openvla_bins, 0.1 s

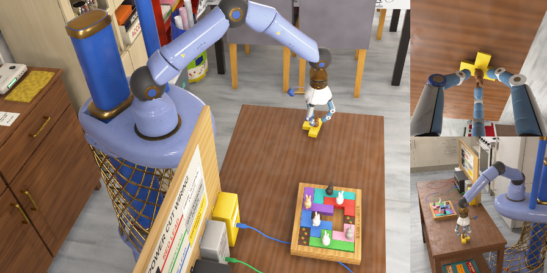R 395 -65 1588, 11 73 67, 63 -58 52, 35, tips 0 -25 146, 23 13 147, -22 13 146. Base. Camera 1122, -11 -73 -68

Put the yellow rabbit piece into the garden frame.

129 131 131 128 128 128 63 128 128 128 128 128 128 128 128 128 128 128 128
